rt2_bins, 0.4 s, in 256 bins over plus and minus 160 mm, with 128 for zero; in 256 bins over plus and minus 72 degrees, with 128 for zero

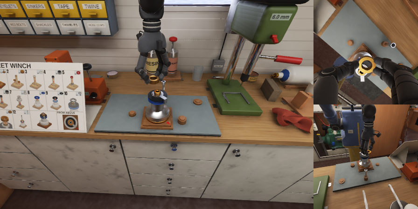R 658 103 216, 1 0 -100, 72 -69 1, 37, tips 0 -29 176, 15 30 178, -15 30 178. Camera 139 11 498, 77 11 -63, 14 -99 0

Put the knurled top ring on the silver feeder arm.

0 99 111 125 128 128 165 218 128 128 128 128 128 128 128 128 128
